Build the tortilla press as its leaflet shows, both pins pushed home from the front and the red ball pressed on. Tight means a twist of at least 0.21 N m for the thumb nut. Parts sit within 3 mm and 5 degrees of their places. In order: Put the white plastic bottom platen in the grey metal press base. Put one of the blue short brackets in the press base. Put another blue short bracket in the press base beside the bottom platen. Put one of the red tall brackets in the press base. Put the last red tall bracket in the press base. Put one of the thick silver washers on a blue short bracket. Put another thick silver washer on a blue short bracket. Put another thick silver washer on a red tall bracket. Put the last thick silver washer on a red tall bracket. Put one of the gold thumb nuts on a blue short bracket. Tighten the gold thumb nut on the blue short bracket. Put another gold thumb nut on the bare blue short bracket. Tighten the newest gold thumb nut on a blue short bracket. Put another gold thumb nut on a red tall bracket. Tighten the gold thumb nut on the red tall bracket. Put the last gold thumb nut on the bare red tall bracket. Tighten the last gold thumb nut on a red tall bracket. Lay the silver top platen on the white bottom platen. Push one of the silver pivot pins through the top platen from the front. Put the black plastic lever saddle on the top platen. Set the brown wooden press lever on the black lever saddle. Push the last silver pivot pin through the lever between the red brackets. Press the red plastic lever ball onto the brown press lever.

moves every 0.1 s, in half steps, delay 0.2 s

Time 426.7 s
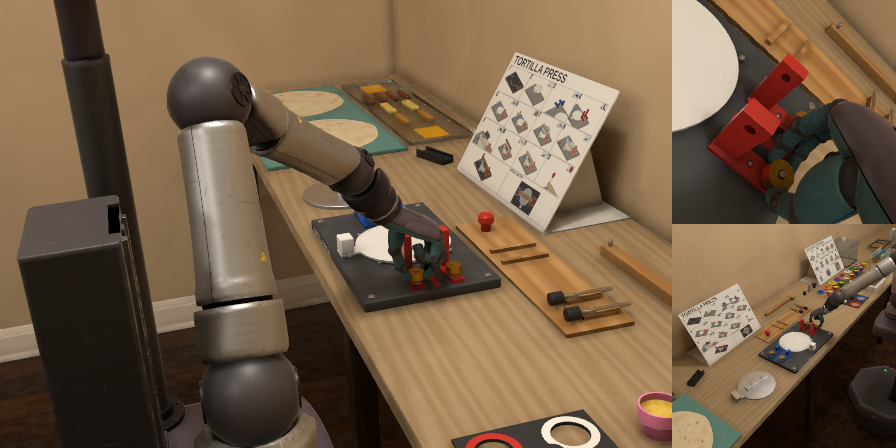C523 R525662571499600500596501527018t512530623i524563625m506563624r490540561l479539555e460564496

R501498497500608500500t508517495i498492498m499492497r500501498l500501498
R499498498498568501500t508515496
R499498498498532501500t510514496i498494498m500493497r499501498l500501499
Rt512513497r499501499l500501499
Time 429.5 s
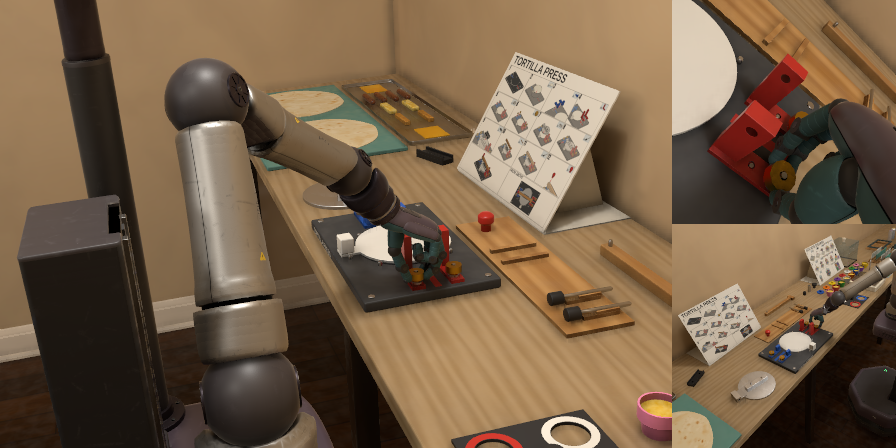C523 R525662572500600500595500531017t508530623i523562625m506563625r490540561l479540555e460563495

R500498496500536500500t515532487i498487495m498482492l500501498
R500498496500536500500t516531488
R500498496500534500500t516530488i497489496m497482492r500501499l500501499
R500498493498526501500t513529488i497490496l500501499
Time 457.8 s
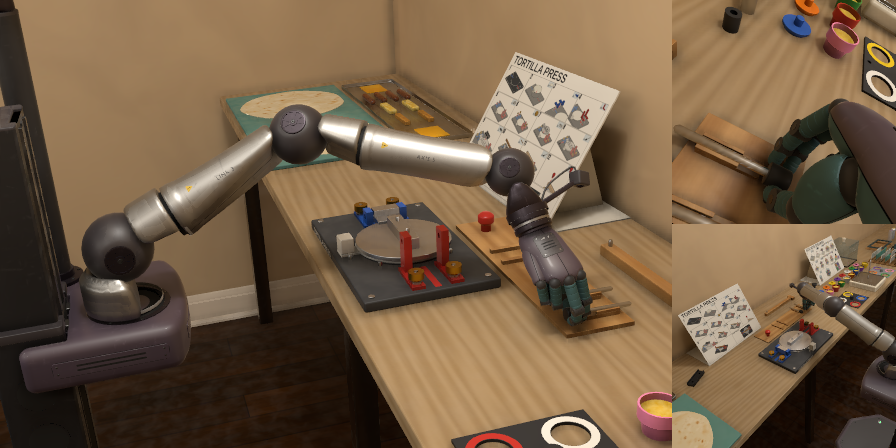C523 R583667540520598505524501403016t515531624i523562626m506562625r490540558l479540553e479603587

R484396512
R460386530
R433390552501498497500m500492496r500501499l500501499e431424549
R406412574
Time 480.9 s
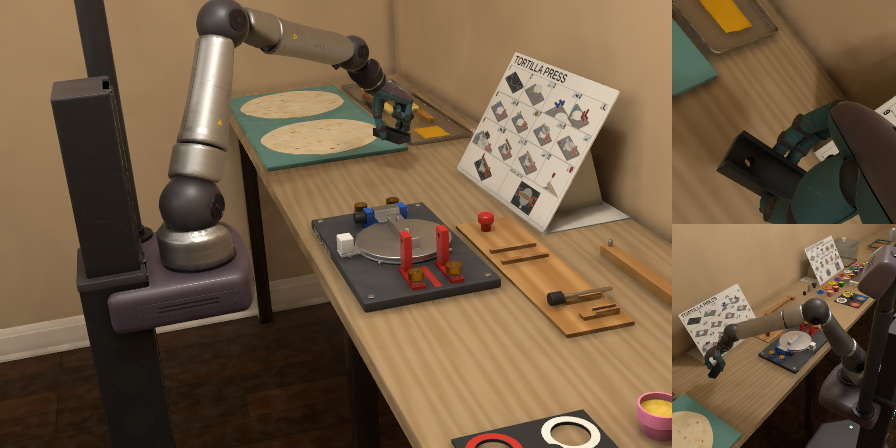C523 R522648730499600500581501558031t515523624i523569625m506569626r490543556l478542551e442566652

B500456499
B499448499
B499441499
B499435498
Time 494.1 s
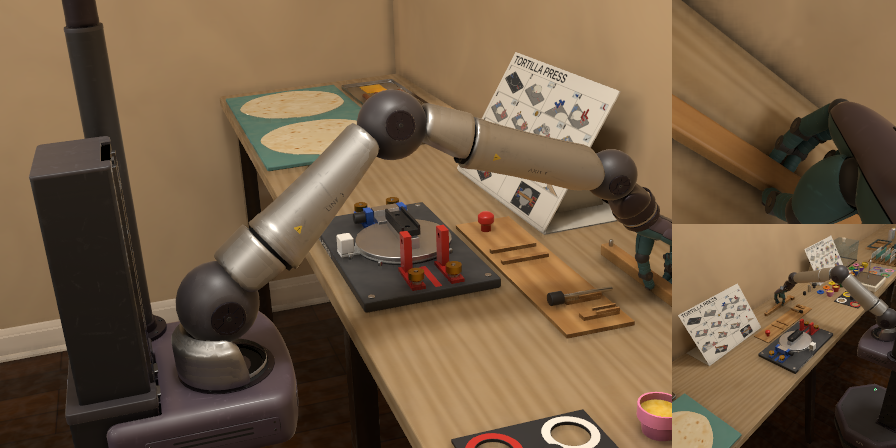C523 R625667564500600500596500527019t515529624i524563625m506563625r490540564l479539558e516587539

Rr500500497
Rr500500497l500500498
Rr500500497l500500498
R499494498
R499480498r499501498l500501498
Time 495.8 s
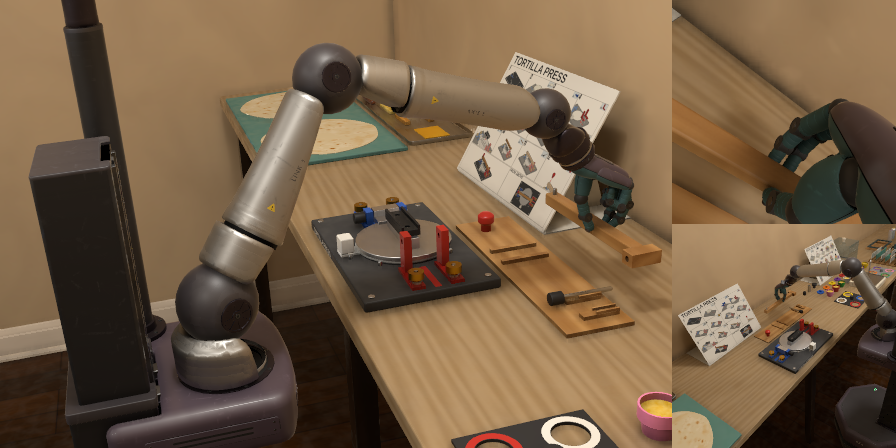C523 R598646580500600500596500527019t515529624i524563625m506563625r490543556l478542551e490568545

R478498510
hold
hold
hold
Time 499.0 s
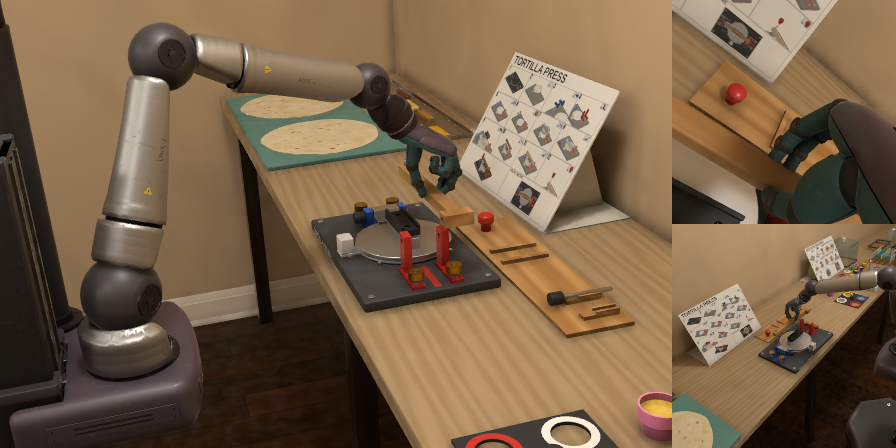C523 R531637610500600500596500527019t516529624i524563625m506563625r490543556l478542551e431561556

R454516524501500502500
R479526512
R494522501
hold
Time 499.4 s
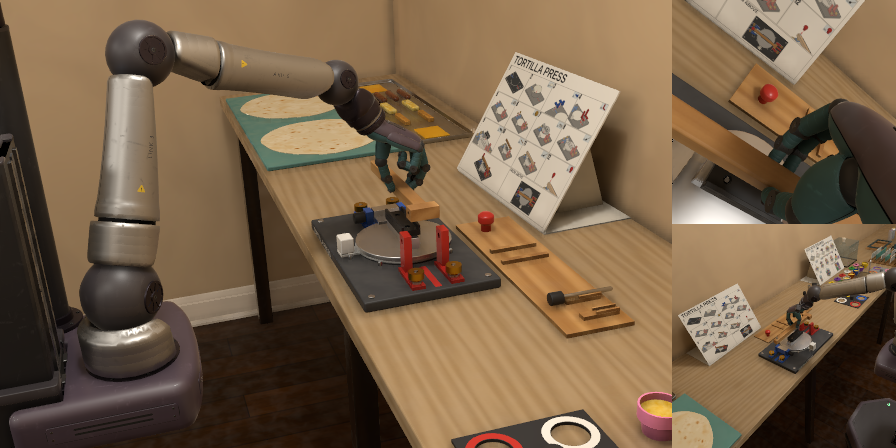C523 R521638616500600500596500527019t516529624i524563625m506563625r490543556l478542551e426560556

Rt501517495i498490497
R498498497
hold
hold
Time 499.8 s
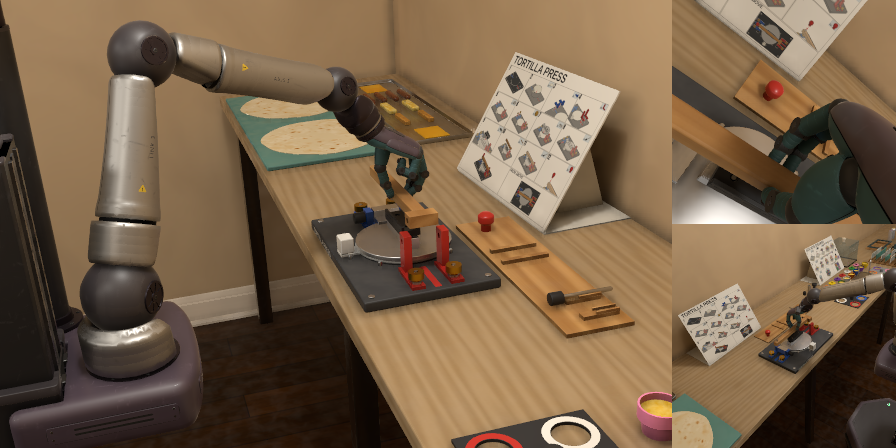C523 R521641616500600500596500527019t516529624i524563625m506563625r490543556l478542551e427560557

hold
hold
R500498496
hold
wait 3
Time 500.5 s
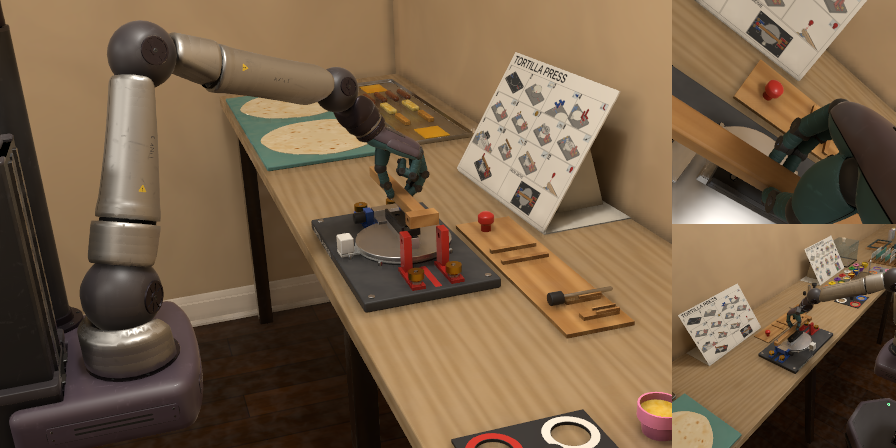C523 R521641615500600500596500527019t515529624i524563625m506563625r490543556l478542551e427560557

R499498498499500505500
R502500499497498511500
R502500499496498516500
R502500499497498518500
R502500499497498518500
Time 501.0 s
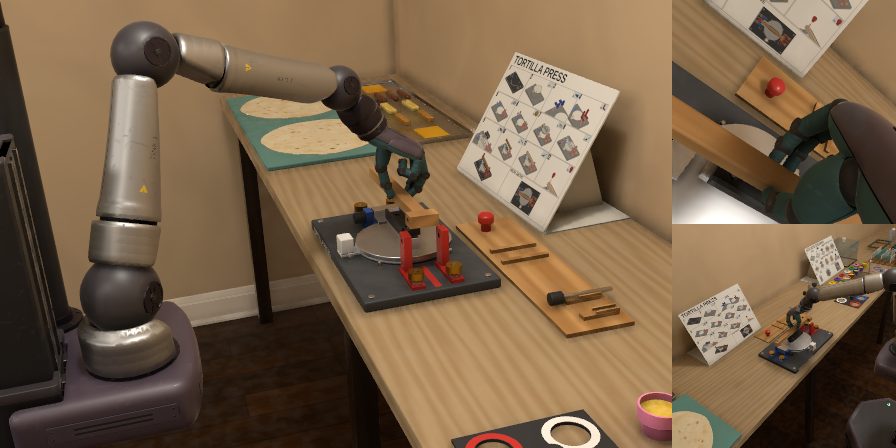C523 R522641616496600499596504528019t515529624i524563625m506563625r490543556l478542551e428561557

R502502499498500517500
R502502499497500515500
R502502499497500515500
R501504497497498511500
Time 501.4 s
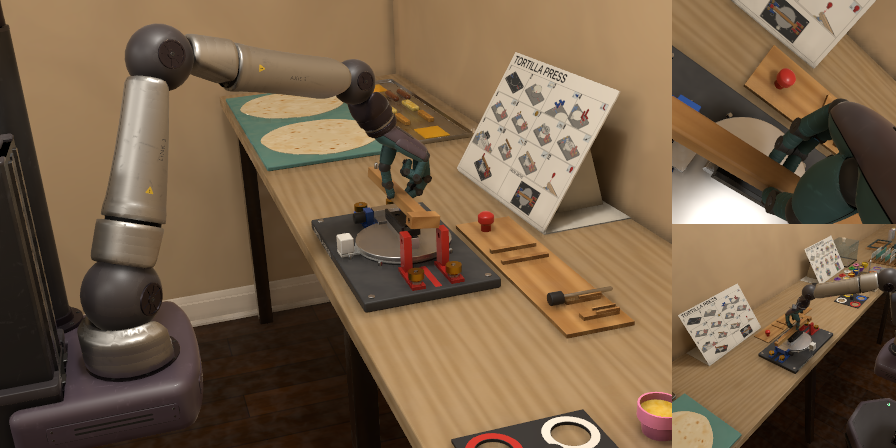C523 R522642616485599497595515528019t515529624i524563625m506563625r490543556l478542551e432562559

R499506498
R501508497
R499506498
R502504499
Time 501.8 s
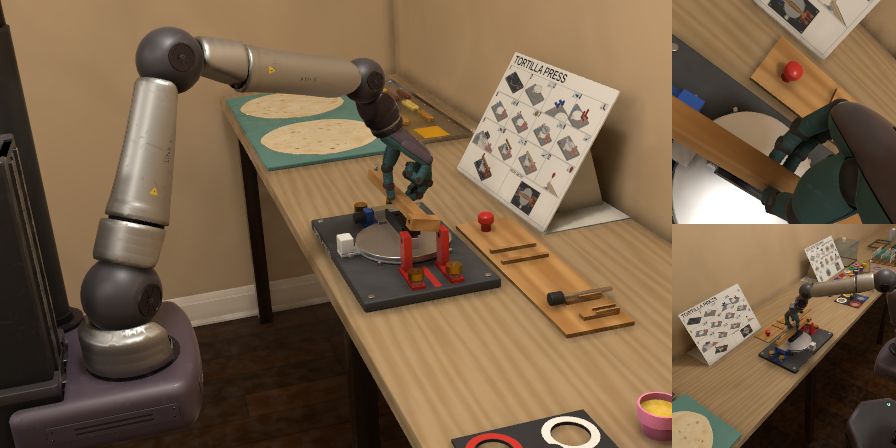C523 R522643616479598495594521528019t515529624i524563625m506563625r490543556l478542551e436564560

R504500500500498500500
R504498500500494500500
R502498499502492499500
R499500498502494492500
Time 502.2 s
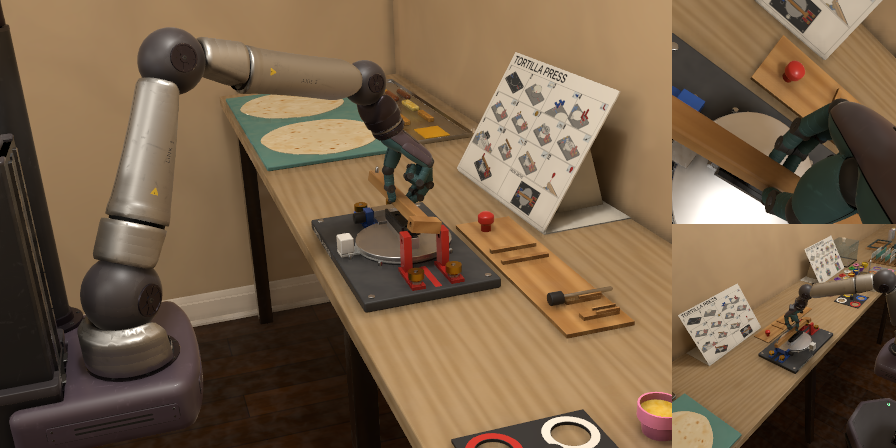C523 R522644616479598495593521529019t515529624i524563625m506563625r490543556l478542551e436564560

R495500496505496485500
R493500495507500480500
R490502494509502479500t499517495
R490506494506504478500
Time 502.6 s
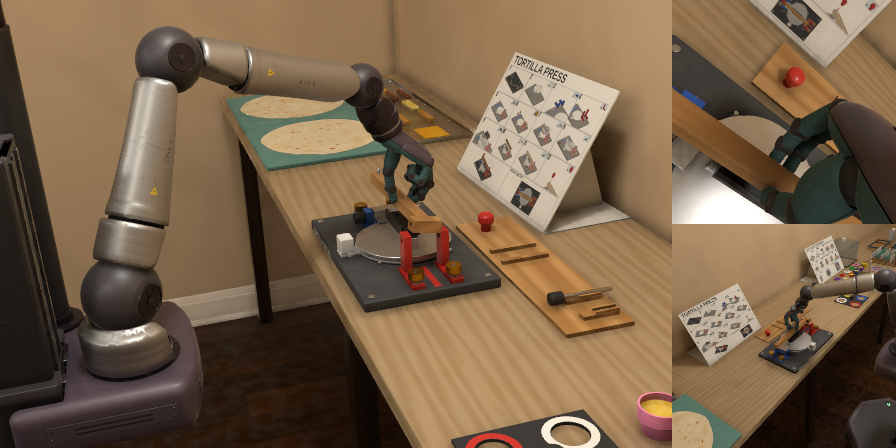C523 R523644616484599496593516532019t516529624i524563626m506562625r490543556l478542551e436563560

R491508496507504480500
R494508497505504485500
R496508498
R498508497
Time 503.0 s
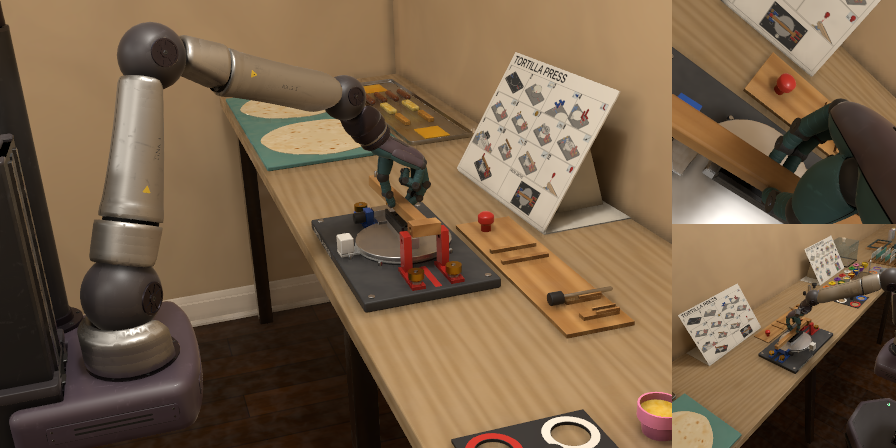C523 R522646616497600500595503531019t515529624i524563625m506562625r490543556l478542551e430561558

R498512497
R498512497
R498512497
R499510498
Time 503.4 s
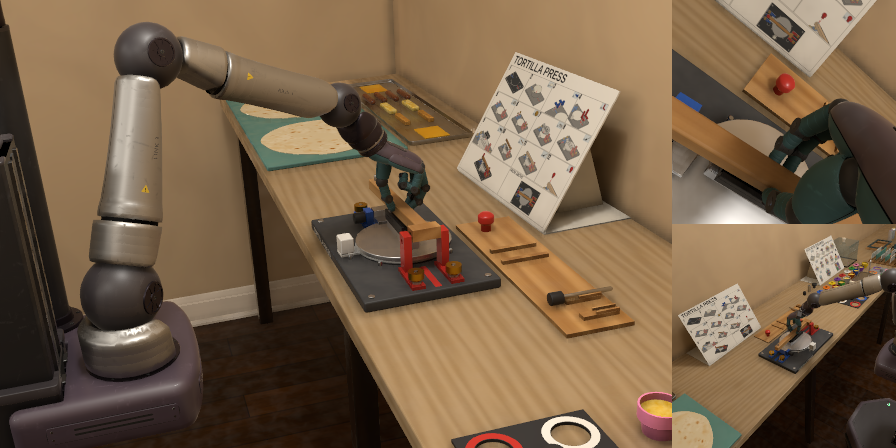C523 R522648616499600501595501530019t515529624i524562625m506562625r490543556l478542551e429561558

R499510498
hold
hold
R499498498
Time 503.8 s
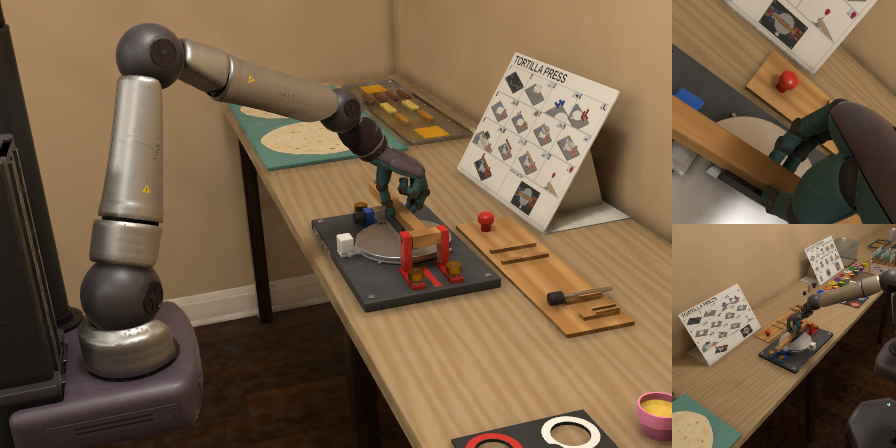C523 R522650616499600502595501530019t515528624i524562625m506562625r490543556l478542551e429562559

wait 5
Rt500513496i499493498m500495498
R498498497t500505499i500498499m500498499
Rt500499500i500501500m500501500
Rt500497500i500503500m500503500
Rt500495500i500505500m500505500
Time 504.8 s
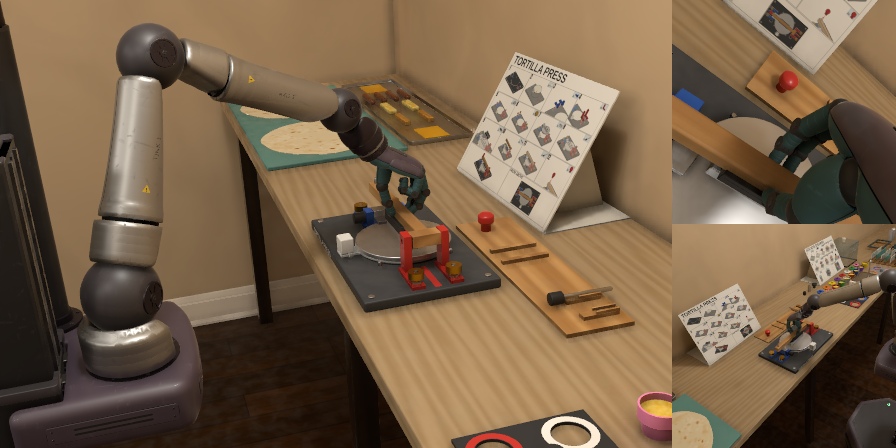C523 R522650616499600501595501530020t515528624i524562625m506562625r490543556l478542551e429562559

Rt500494500i500508500m500508500r500498504l500498504
Rt500497500i500506500m500506500r500499504l500499503
Ri500503500r500498507l501498506
Rt500501500l501499503
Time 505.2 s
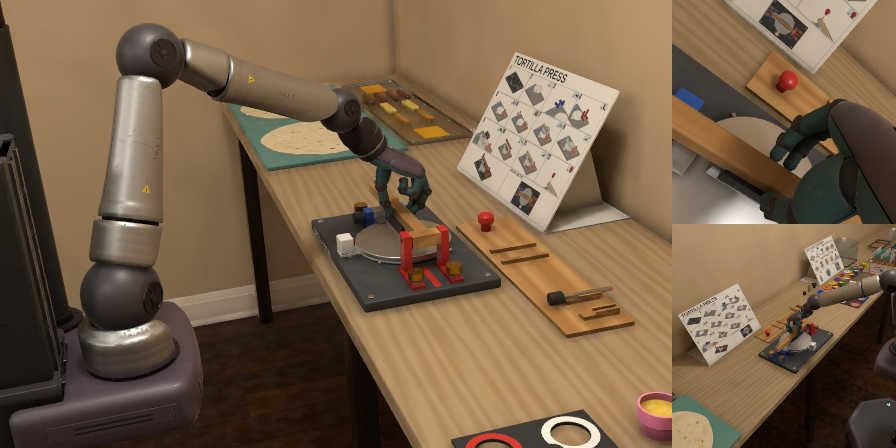C523 R522650616499600501595501530030t515523625i524568625m506568625r490542557l478541551e429562559

Rr500500504l500500502
Rr500500502l500500502
Rr500500502l501499502
Rl501499503
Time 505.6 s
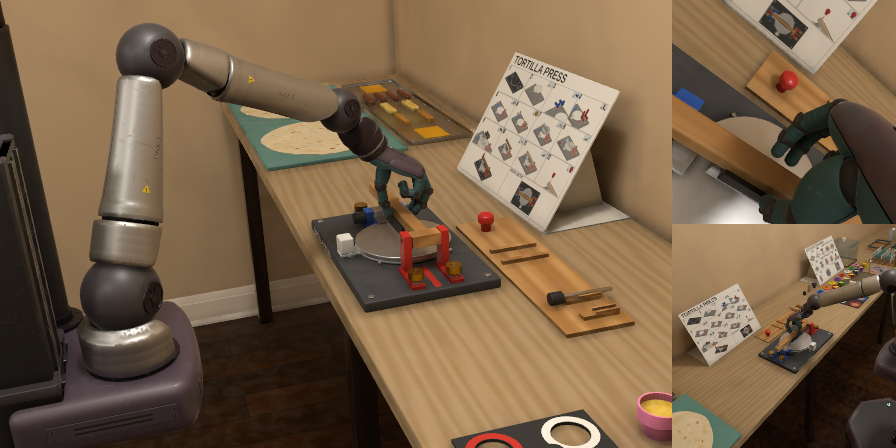C523 R522650616499600501595501530034t515522625i524571625m506571625r490541564l478540556e429562559

Rr500500501
R499494498t500498500i500502500m500502500
R501474497499502498500
R502452492500506500500
R519436473502518499500
R539438448504532500500
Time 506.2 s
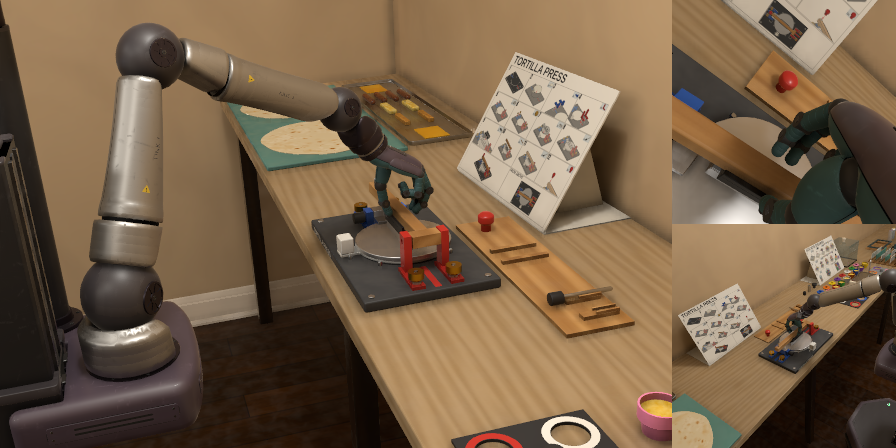C523 R522649616499600501595501530036t515521625i524572625m506573625r490540566l479539560e429562559

R563458420507550500500
R577478401507562500500
R584494390509570500500
R586496389508574498500
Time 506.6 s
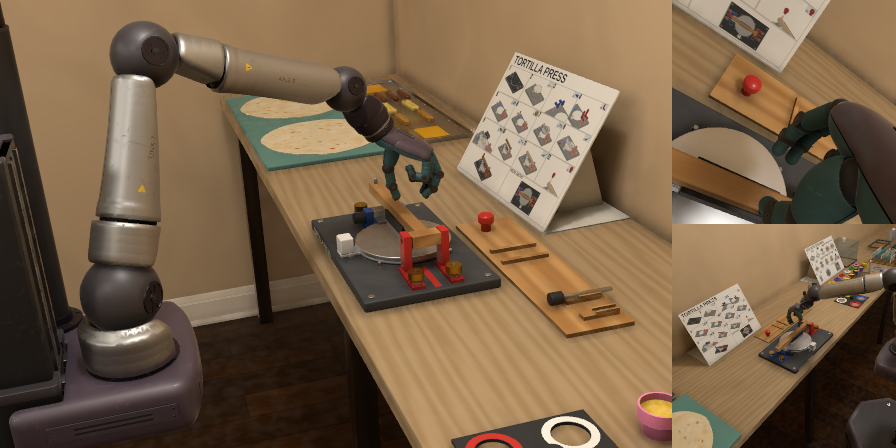C523 R529639607499600504600500509037t515521625i524573625m506573625r490540566l479539560e429561558

R584498392510574497500
R581498396509574495500
R579498397507574496500
R578498398506574494500
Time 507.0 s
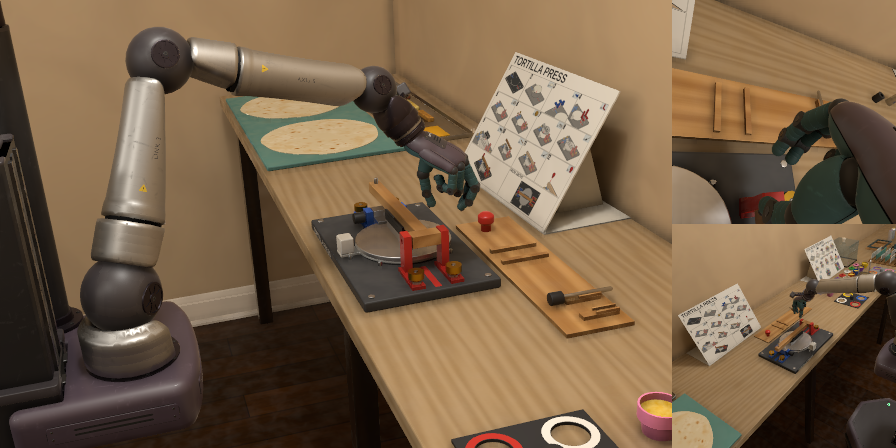C523 R542638591502600509596500472037t515521625i524573625m506573625r490540566l479539560e432565563

R579498397506574494500
R579500397505574493500
R579508397505572493500
R575522402505568493500
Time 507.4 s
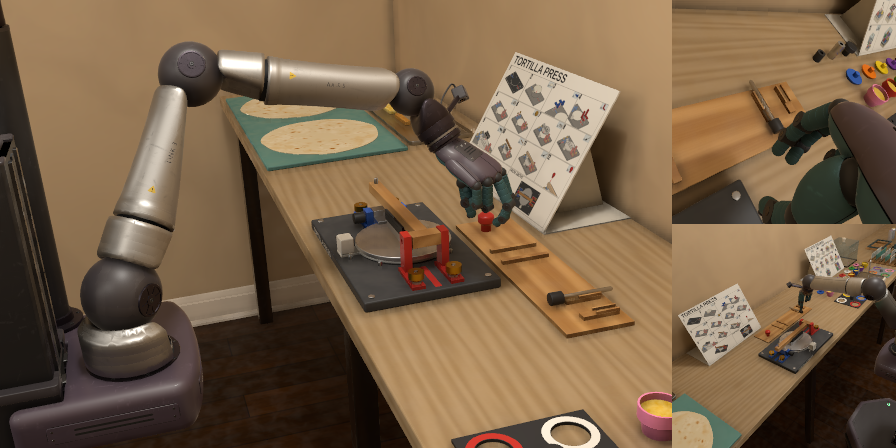C523 R556638573509599510574500433037t515521625i524573625m506573625r490540566l479539560e443572570

R558544423503558494500
R538562450503546494500
R517564477501534495500
R504554491500522496500
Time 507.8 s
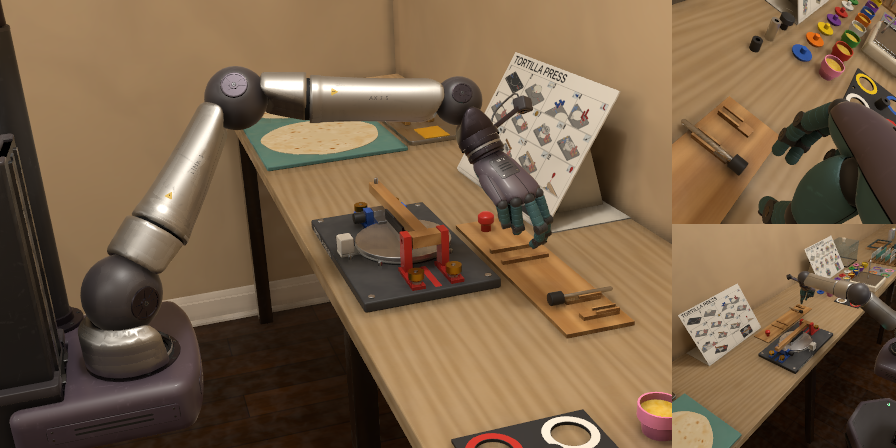C523 R570642557517598508541500409037t515521625i524573625m506573625r490540566l479539560e458584573

R500532496499512498500
hold
R498502497500502500500
hold
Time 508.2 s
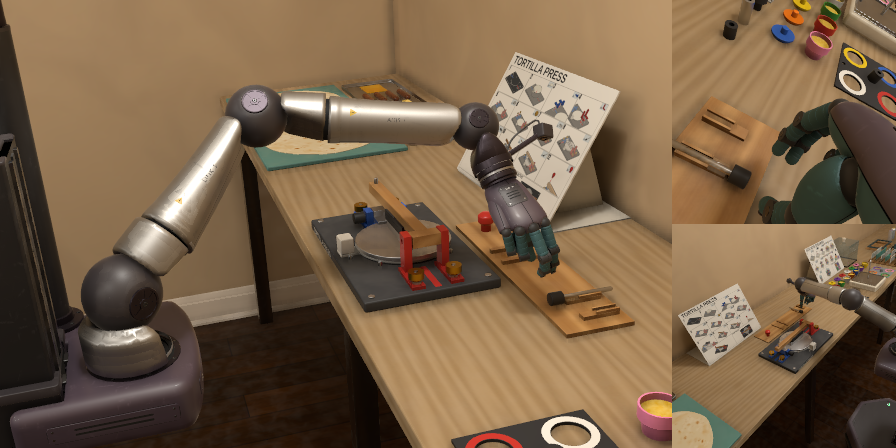C523 R572652554521598505525499403037t515521625i524573625m506573625r490540566l479539560e464592576

hold
R499498498
hold
R506504499
R519516496
R529530495503500501500
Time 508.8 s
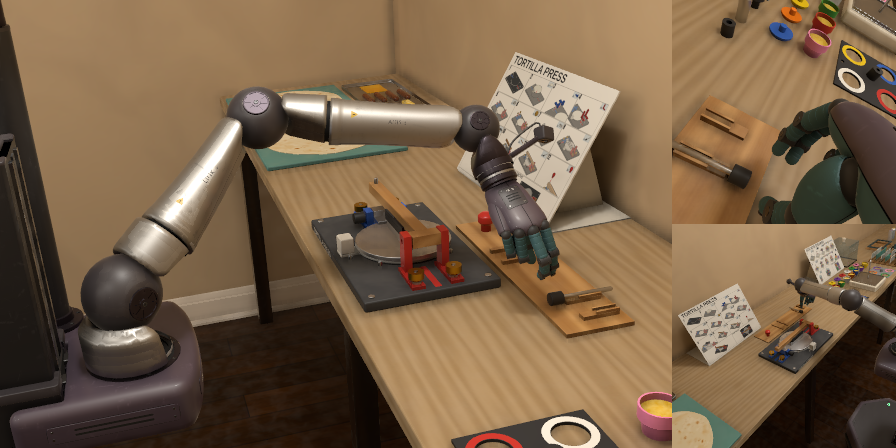C523 R572652554521598505525499403037t515521625i524573625m506573625r490540566l479539560e464592576

R538544494
R532552496
R521554497
R508548498
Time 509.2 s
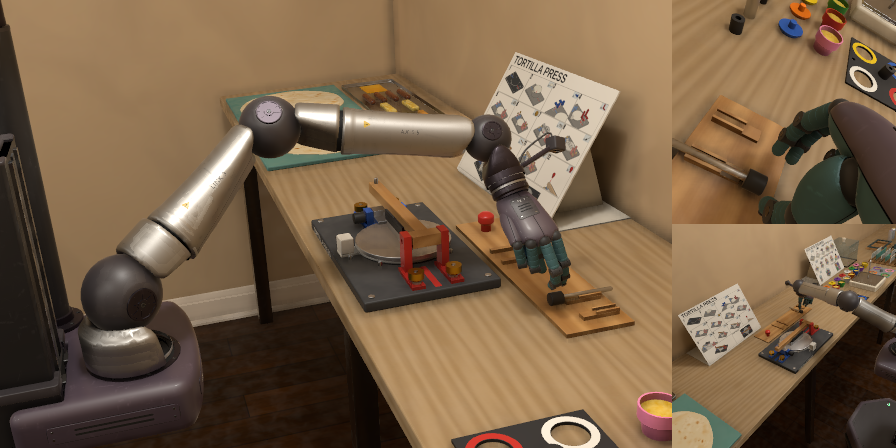C523 R578657554520598506525500403037t515521625i524573625m506573625r490540566l479539560e468596575

R502540499
R499526498
hold
hold
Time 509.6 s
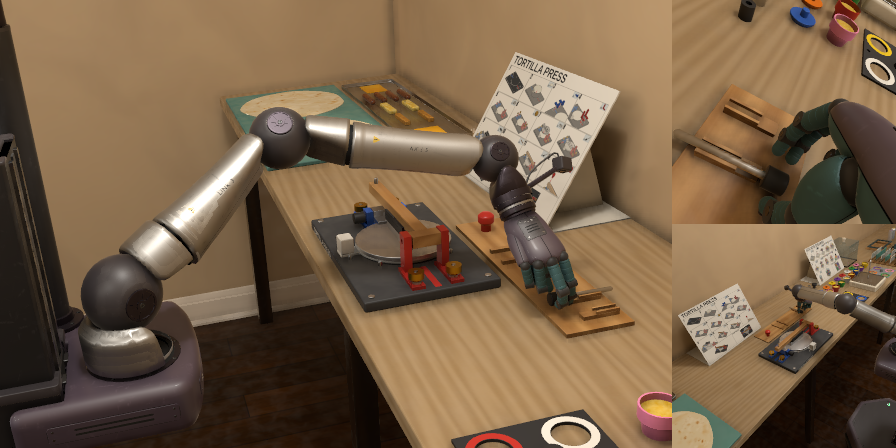C523 R580666554520598506525500403037t515521625i524573625m506573625r490540566l479539560e472600575

hold
Rt500506500i500495500m500496500
hold
Rt500506500i500495500m500495500
Rt500505500i500495500m500496500
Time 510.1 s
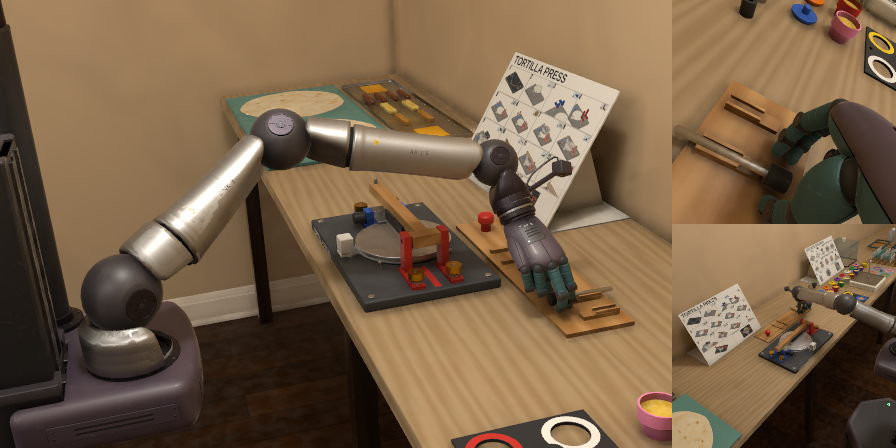C523 R580667554520598506525500403033t515523625i524571625m506572625r490540566l479539560e472601575

Rt500505500i500495500m500496500
Rt500505500i500495500m500495500
Rt500505500i500495500m500495500
Rt500500499i500499500m500495500
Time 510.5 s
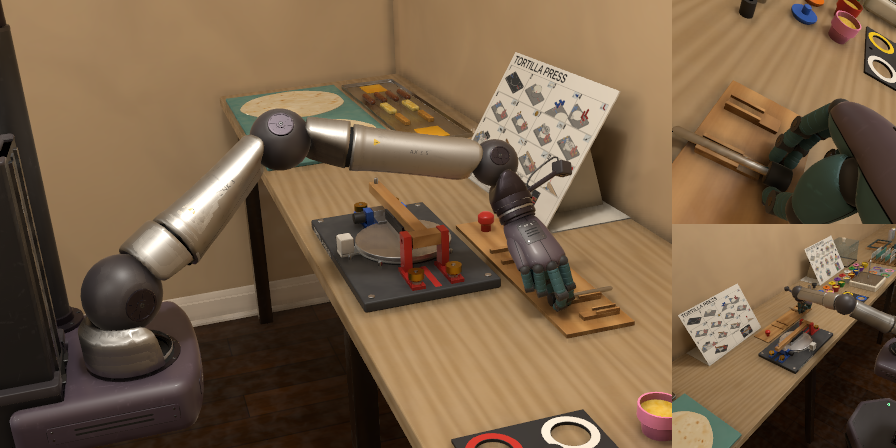C523 R580667554520598506525500403020t515530625i524564626m507567625r490540566l479539560e472601575

Rt500500499m500495500
Rt500509498i499495499m500498499l500500499
R499500498t501517496i499492498m499495498r500500497l500500498
Rt502522493i498489496m499493496l501500497
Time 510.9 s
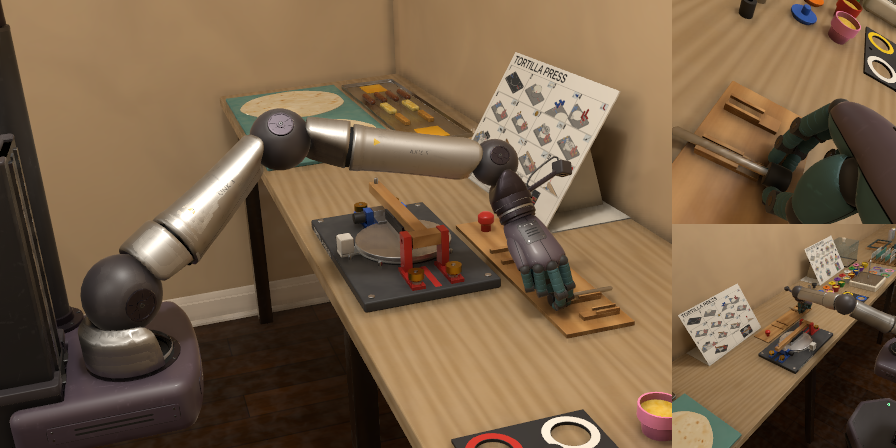C523 R580667553520598505525500403020t515529624i524564626m507564626r490540566l479539560e472601575

Rt502520493m499491496r500500497
Ri498488496r500500497l501501497
Rt502519494
Rr500500497l500500498
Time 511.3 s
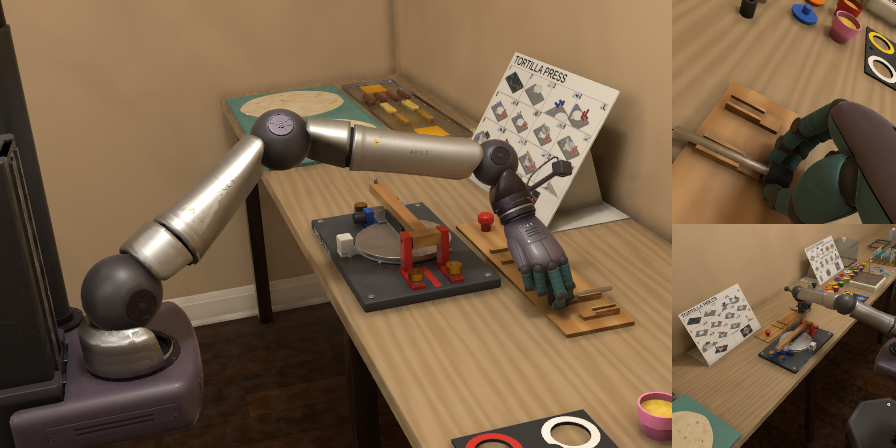C523 R580667554520598506525500403016t515532624i523563626m506564625r490540563l479539557e472601575

Rr500500497l500500498
hold
Rr500501497l500501498
Re506492490
Re507482480
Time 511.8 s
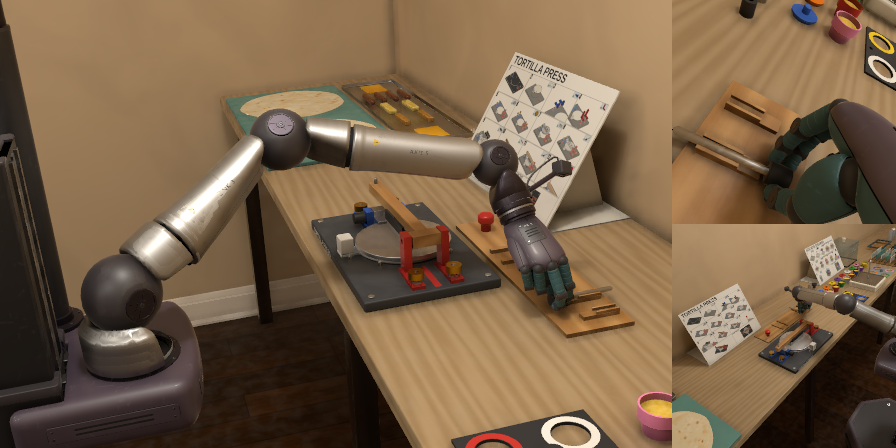C523 R580667554520598506525500403016t515532624i523563626m506564625r491540559l479540553e472601575

Rr499501499l500501499e510474469
R499496498e511474466
R499482498e507472468
R499462498r500501499l500501499e501474474
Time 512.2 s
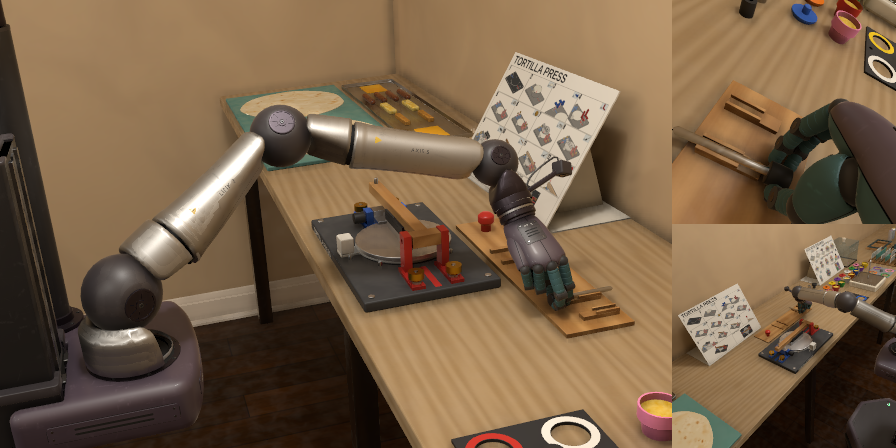C523 R580667554520598506525500403016t515532624i523563626m506564625r490541557l479541552e473598573

R488432500
R474414503
R437416511
R400434518
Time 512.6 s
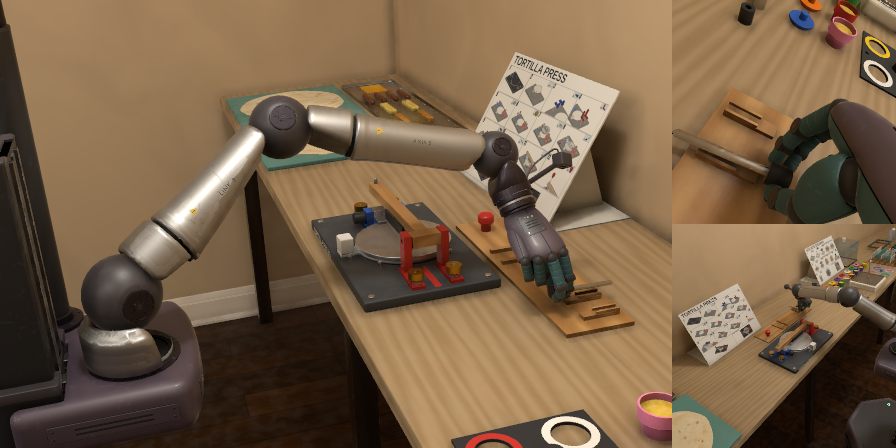C523 R579662554520598506525500403016t514532624i523563626m506564625r490542556l478542551e473593568

R368458527
R354474530501500497500
R349484531
R348486529
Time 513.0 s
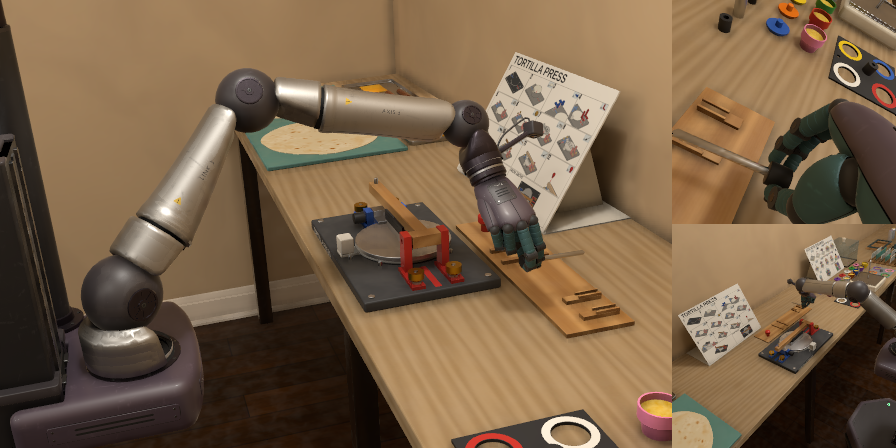C523 R565650557521598506525501403016t514532624i523563626m506564625r490543556l478542551e459581569

R350486528
R348486529500500500500
R349486531
R349486531501502497500
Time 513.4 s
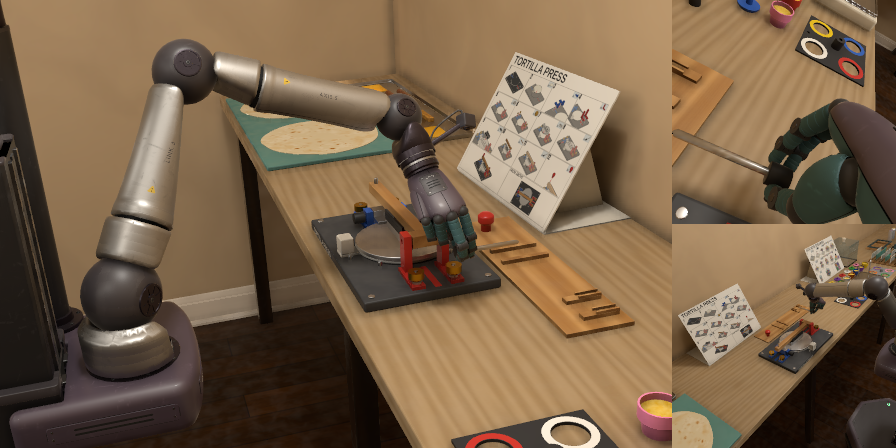C523 R540647563522597506525501403016t514532624i523563626m506564625r490543556l478542551e436569568

R349486531
R351486530
R357486528
R370488526
